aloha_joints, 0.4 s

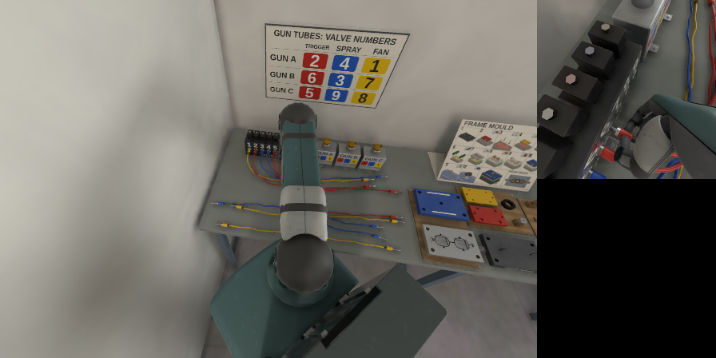R joints 38 75 76 10 114, 585 -375 43, 73 13 -67, -54 -51 -68, 0, tips 17 36 106, 18 58 108, 7 44 63. Torso joints 832. Base. Head -37 55. Camera -3 130 953, 46 -34 -82, -60 -80 0
[0.659, 1.308, 1.327, 0.172, 1.996, 0.00, 0.017, 0.036, 0.106, 0.018, 0.058, 0.108, 0.007, 0.044, 0.063, 0.832, 0.000, 0.000, 0.000, -0.638, 0.961]

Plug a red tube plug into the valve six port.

[0.659, 1.339, 1.232, 0.231, 1.996, 0.00, 0.022, 0.062, 0.087, 0.025, 0.032, 0.086, 0.007, 0.045, 0.063, 0.832, 0.000, 0.000, -0.001, -0.638, 0.960]
